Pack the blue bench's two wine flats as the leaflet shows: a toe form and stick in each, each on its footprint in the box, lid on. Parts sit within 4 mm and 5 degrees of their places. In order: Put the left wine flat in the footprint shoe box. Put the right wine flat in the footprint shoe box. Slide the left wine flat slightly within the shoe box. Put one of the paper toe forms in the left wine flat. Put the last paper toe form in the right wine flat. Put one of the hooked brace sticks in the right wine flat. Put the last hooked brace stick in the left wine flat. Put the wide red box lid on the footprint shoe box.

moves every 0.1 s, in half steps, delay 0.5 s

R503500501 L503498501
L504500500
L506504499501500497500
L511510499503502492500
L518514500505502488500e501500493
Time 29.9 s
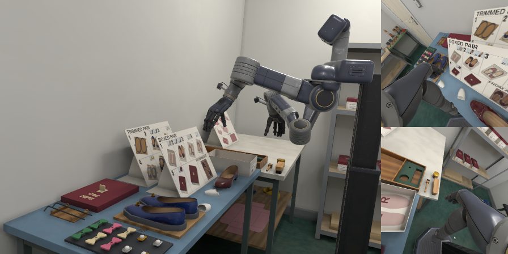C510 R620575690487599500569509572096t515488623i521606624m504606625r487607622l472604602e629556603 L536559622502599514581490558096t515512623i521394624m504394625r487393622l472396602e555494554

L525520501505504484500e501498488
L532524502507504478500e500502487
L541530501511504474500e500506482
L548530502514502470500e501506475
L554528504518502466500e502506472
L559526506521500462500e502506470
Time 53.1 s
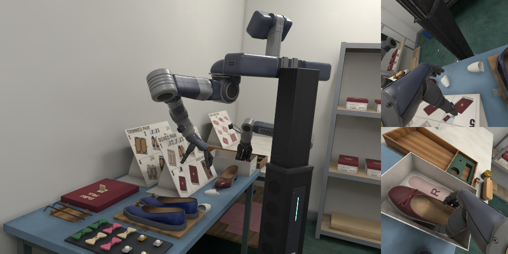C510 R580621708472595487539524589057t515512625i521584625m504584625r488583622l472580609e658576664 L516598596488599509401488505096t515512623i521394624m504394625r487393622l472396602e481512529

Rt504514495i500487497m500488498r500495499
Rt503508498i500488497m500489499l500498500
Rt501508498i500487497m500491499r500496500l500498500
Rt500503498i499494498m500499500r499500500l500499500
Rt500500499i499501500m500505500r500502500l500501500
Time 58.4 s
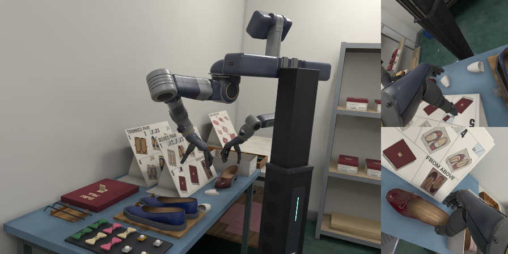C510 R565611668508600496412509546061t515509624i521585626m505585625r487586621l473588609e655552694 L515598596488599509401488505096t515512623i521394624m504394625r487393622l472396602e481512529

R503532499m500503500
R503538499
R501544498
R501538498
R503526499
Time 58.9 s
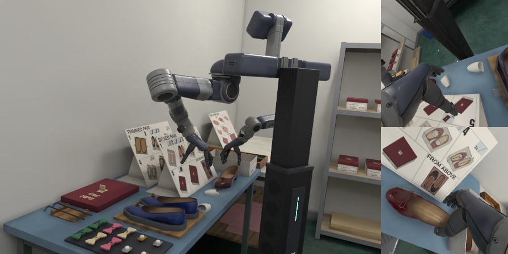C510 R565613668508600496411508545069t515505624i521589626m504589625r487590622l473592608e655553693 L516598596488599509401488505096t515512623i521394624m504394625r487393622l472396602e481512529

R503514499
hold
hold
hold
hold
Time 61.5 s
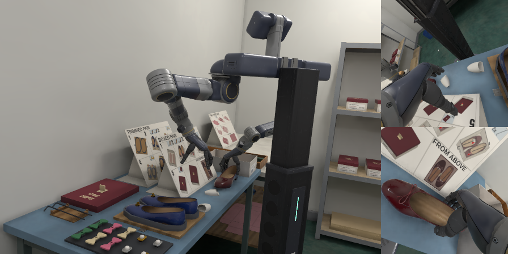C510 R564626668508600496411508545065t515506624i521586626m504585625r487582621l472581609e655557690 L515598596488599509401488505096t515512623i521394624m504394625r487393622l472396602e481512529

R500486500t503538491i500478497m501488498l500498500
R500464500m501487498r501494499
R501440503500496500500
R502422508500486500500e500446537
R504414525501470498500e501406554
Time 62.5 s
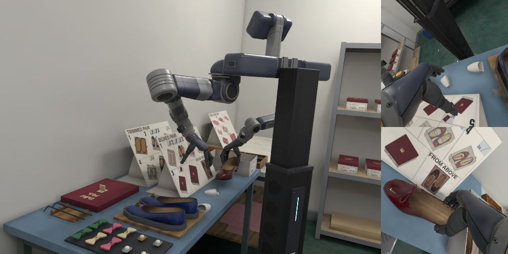C510 R565612670508600497408509538059t517510625i521585626m504583625r488581621l473580609e655550695 L515598596488599509401488505096t515512623i521394624m504394625r487393622l472396602e481512529

R501480563502458497500e489448503
R498484563502456497500e503514499
R501490574501448494500e501554503
R502494584500440493500
R500498592501436491500t499538491
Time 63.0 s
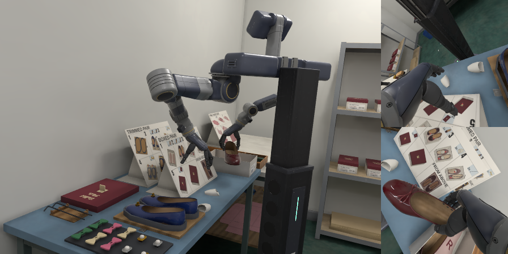C510 R565597687510599504401511492059t516510625i521585626m504583625r488581621l473580609e655514705 L516598596488599509401488505096t515512623i521394624m504394625r487393622l472396602e481511529

R498504596502436489500
R497508597500440488500e415518520
R499510594500444488500e405508517
R502510577502456489500e416506509
R503508555502470492500e435506504
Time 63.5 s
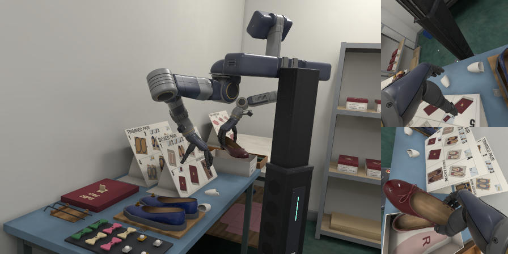C510 R565594708512599511417516447059t516510625i521585626m504583625r488581621l473580609e652516706 L516598596488599509401488505096t515512623i521394624m504394625r487393622l472396602e481511529

R504502530502484497500e465502501
Re486500501
hold
hold
R502522497503500499500
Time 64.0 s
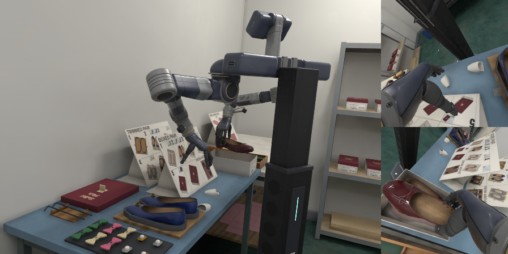C510 R564597732514597517453522414059t515510624i521585626m504584625r488581621l473580609e631522711 L515598596488599509401488505096t515512623i521394624m504394625r487393622l472396602e481511529

R502548497
R502564497
R504568498e483534493
R502570497e476534493
R501566498e475536490
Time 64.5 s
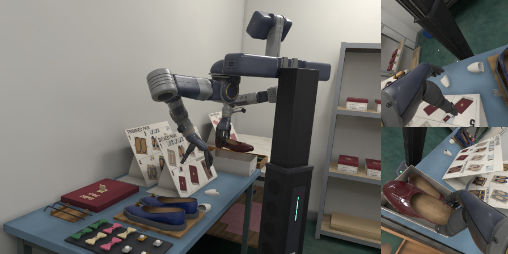C510 R564597735514597518458523412059t515510624i521585626m504584625r488581621l473580609e627522711 L516598596488599509401488505096t515512623i521394624m504394625r487393622l472396602e481511529

R503552499e477532491
R503536499
R503526499
R503520499
R503510499
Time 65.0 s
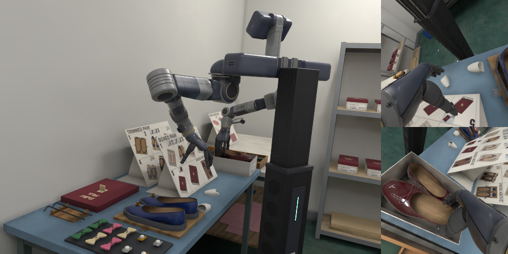C510 R564616734514597519458523412059t515510624i521585626m504584625r488581621l473580609e623531710 L516598596488599509401488505096t515512623i521394624m504394625r487393622l472396602e481511529

hold
hold
R501502498t500520498i500489499m500493499r500497500
Rt500501500i500500501m500499500r500500501
Rt500499500i500502500m500502500r500502500l500502500
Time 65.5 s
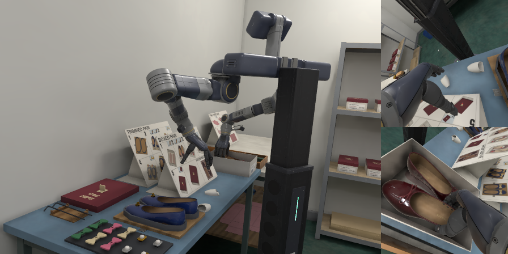C510 R564625735514597519458523412059t515510624i521585626m504583625r488581621l473580609e620537708 L516598596488599509401488505096t515512623i521394624m504394625r487393622l472396602e481511529

Rt500498500i500503500m500503500r500503500l500503500
Rt500498500i500504500m500504500r500504499l500504500
Ri500503500l500503500
R503498499t500501500i500498500m500501500r500503500l500506500
R503496499503498499500t500506500i500498500m500498500l500504500
R503496499505500499500t501515500i500494500m500495500l500503500
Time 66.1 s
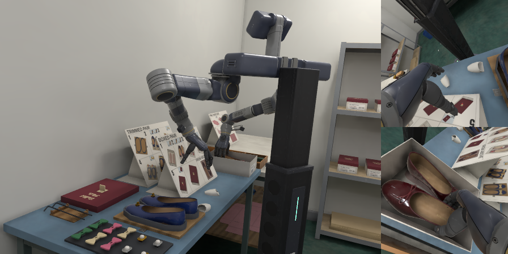C510 R564625734514597519458523412063t515507624i521586626m504584625r488582622l473580609e619538707 L516598596488599509401488505096t515512623i521394624m504394625r487393622l472396602e481511529

R502496501508500498500t501523498i499491500m500493499r500496500l500499500
R501496498509500496500t501517498i499492499m500495499l500496500
R502496497512500495500t500509499i500494499m500494499r500494500l500494500
R500496496511500497500t500506499i500494499m500494500r500494500l500494500
R500492496508500498500t500503500i500496500m500496500
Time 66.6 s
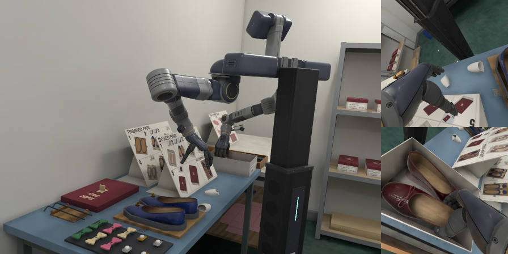C510 R564625735515597520458524412066t515506624i521587626m504587625r488587621l472588609e619537707 L516598596488599509401488505096t515512623i521394624m504394625r487393622l472396602e481511529

R498486492504500498500t499502500i500499500m500498500r500497500
R499478490t499501500r500499500
R499458490t499493500i500502500m500503500r500506500l500506500e504470509
R500430493t500491500i500503500m500505500r500508500
R502420497t500492500
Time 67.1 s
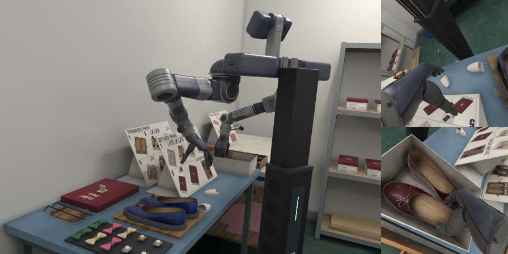C510 R564624735518594528459533415054t516515624i521584625m504583625r488581622l473583610e622535708 L515598596488599509401488505096t515512623i521394624m504394625r487393622l472396602e481511529

R501432498l500503500
R501456498
R501480498
hold
hold
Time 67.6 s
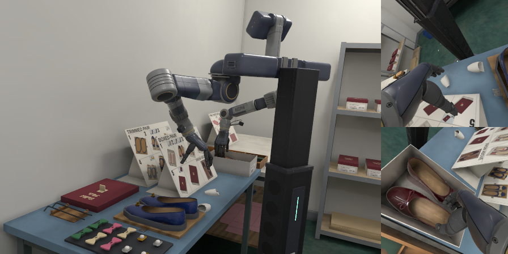C510 R564617733519593530460535416055t515513624i521584625m504583625r488582622l473584610e624528710 L515598596488599509401488505096t515512623i521394624m504394625r487393622l472396602e481512529

hold
Rt500499500i500502500m500499500
Rt500495501i499506501m500489498r500494499l500498500
Rt500488500i497513500m501467480r500473490l502481501
Rt500484499i495516499m502461461r502456466l505460488
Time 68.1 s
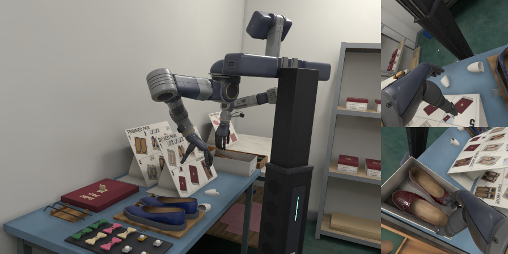C510 R564604733519594530460535416063t515508624i521586625m504586625r488586622l473589609e627523711 L515598596488599509401488505096t515512623i521394624m504394625r487393622l472396602e481512529

R503498499t500485498i495513498m502471458r502462450l507453464
Ri497507498r502481456l504471454
Rl502490465
Rm500499494l500500485
Rm500500495
R502504497495502504500t500508501i500492500l500500496
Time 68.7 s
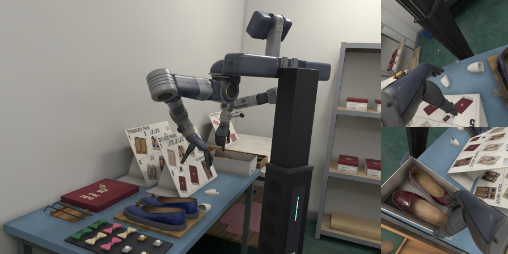C510 R564605733519594530460535416066t515494624i517602625m505549597r488550601l476558605e627523711 L516598596488599509401488505096t515512623i521394624m504394625r487393622l472396602e481512529

R501512494487502511500t500516501i500488500e504518498
R502518492480504514500t500516501i500489500e505526496
R502520492478504515500t500513500i500489500
R501522491478504515500t500513500i500487500
R501522491479504516500t500514500i500487500
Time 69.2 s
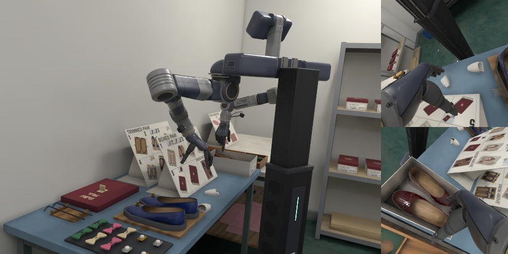C510 R564604733519594530459535415070t515488623i515602625m506544575r490540567l479538563e627523711 L516598596488599509401488505096t515512623i521394624m504394625r487393622l472396602e481512529

R501516491484502512500t500513500i500488500
R500506496492502507500t500510500i500488500
R501500498t500509500i500488500
R501498498500500500500t500508500i500488500
Rt500509500i500495500
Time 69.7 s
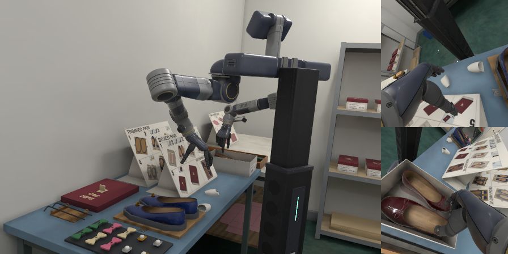C510 R563609731508599513454515413042t515507624i515584626m506544574r490540566l478539560e628530710 L516598596488599509401488505096t515512623i521394624m504394625r487393622l472396602e481511529

Rt500509500i500495500
Rt501504499i501494498m500500499r500500499
Rt502514495i503481494m500500497r500500497l501501498
Rt500502499i500497499m500499500r500500499l501500500
Rt501512497i501491497m500500499r500500498l500501498
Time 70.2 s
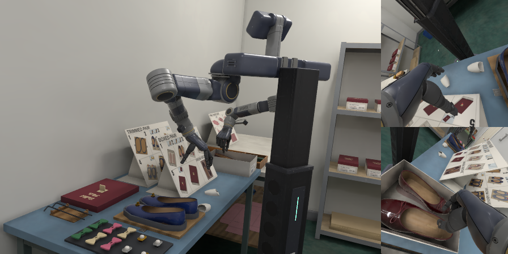C510 R563612730502600505452505413014t515525624i515564626m506544574r490540566l478539560e628534709 L516598596488599509401488505096t515512623i521394624m504394625r487393622l472396602e481511529

Rt499495503i498510504m500500502r500500502l500500501
Rt500501500i500499500m500501500r500500501l500501500
Rt500501500m500500497r500500497l501500497
Rt499497501i499504501m500500501r500500501l500500501
R504512498i499507502r500500501
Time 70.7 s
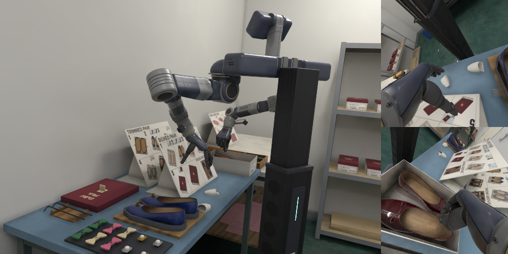C510 R563612730503600505452506413000t516537622i517553623m506543573r490540565l479539559e628534709 L516598596488599509401488505096t515512623i521394624m504394625r487393622l472396602e481511529

R504530498m500500502r500500502l500500502
R501544498r500500501
R501546498t500499500e478520494
R501540498
R503530499
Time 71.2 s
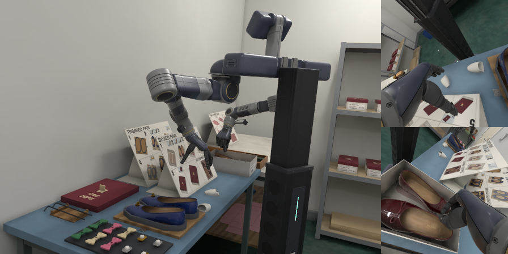C510 R563612730502600505452506413000t515537623i516556624m506544573r490540565l479539558e628534709 L516598596488599509401488505096t515512623i521394624m504394625r487393622l472396602e481511529

R504524498
R502522497500500500500
R501516498
hold
hold
